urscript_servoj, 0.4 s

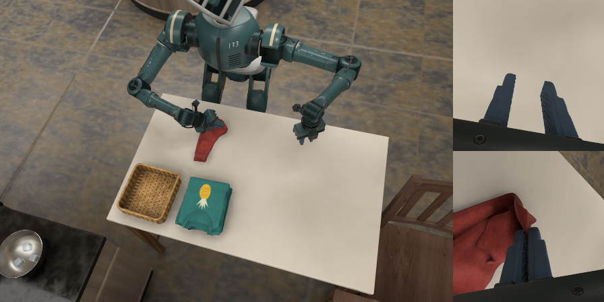R joints 66 25 -75 100 104 -75 29, 343 42 45, -41 52 -75, -48 57 66, 3. L joints 99 81 -86 104 -85 102 -121, 395 432 152, 0 0 -100, -57 82 0, 30. Torso joints 308. Base. Camera 1118 411 1407, -42 -20 -88, -28 96 -8
servoj([1.1451, 0.4337, -1.3103, 1.7519, 1.8187, -1.3156, 0.5091]) # right
rq_move(247) # right
servoj([1.7288, 1.4063, -1.5013, 1.8125, -1.4914, 1.7839, -2.1168]) # left
rq_move(185) # left
set_torso([0.308])
set_base([0.000, 0.000, 0.0000])

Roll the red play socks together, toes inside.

servoj([1.0517, 0.4595, -1.2672, 1.6671, 1.9109, -1.3115, 0.3448]) # right
rq_move(246) # right
